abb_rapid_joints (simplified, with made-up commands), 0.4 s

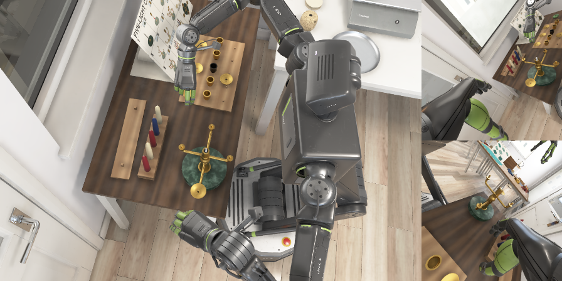R joints 97 68 -108 107 124 -56 -70, 408 -233 161, 8 3 -100, -6 100 2, 67, tips 15 6 124, 24 88 125, 6 88 126, -10 40 66, -21 39 60. L joints 73 79 -29 114 108 -94 1, 361 323 400, 0 0 -100, -76 64 0, 96, tips 15 12 123, 21 -106 124, 4 -106 125, -13 -107 122, -28 -104 102. Torso joints 403. Base. Camera 382 533 1448, -4 -41 -91, -100 -1 5
T_ROB_R: MoveAbsJ [97.3,67.8,-107.7,106.9,123.8,-56.4,-70.0], v10, fine, tool0;
T_ROB_R: g_MoveTo 67.4;
T_ROB_R: Set_thumb [14.8,5.5,124.5];
T_ROB_R: Set_index [23.7,87.6,125.4];
T_ROB_R: Set_middle [6.5,88.2,125.5];
T_ROB_R: Set_ring [-9.8,40.0,66.4];
T_ROB_R: Set_little [-21.4,38.6,59.9];
T_ROB_L: MoveAbsJ [73.4,78.7,-29.2,114.3,108.0,-94.2,0.5], v10, fine, tool0;
T_ROB_L: g_MoveTo 96.0;
T_ROB_L: Set_thumb [15.1,12.0,123.1];
T_ROB_L: Set_index [21.1,-105.7,124.2];
T_ROB_L: Set_middle [4.0,-106.2,125.3];
T_ROB_L: Set_ring [-12.5,-106.9,121.5];
T_ROB_L: Set_little [-28.1,-104.4,102.2];
Set_torso [402.8];
Set_base [0.0,0.0,0.0];

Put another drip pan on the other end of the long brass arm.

T_ROB_R: MoveAbsJ [87.7,67.9,-109.7,93.3,128.2,-59.3,-88.3], v300, fine, tool0;
T_ROB_R: g_MoveTo 67.9;
T_ROB_R: Set_thumb [15.0,5.5,124.4];
T_ROB_R: Set_index [23.7,87.8,125.4];
T_ROB_R: Set_middle [6.4,88.4,125.6];
T_ROB_R: Set_ring [-9.8,40.4,66.1];
T_ROB_R: Set_little [-21.0,39.1,59.5];
T_ROB_L: MoveAbsJ [72.7,79.3,-29.3,114.7,108.0,-93.4,0.2], v10, fine, tool0;
Set_torso [405.8];
